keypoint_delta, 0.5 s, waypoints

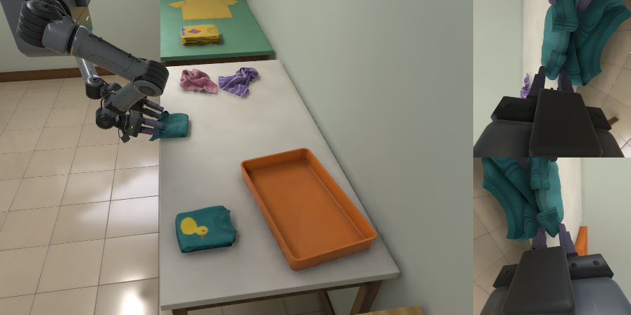R -322 886 1280, 87 42 27, 42 -91 5, 28. L -333 885 1400, 91 42 -8, -42 91 -4, 28. Base. Camera 933, 0 63 78, 100 0 0

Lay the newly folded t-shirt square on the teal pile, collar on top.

R464499497501499499500499499 L451501495503496499501495499 B500500500
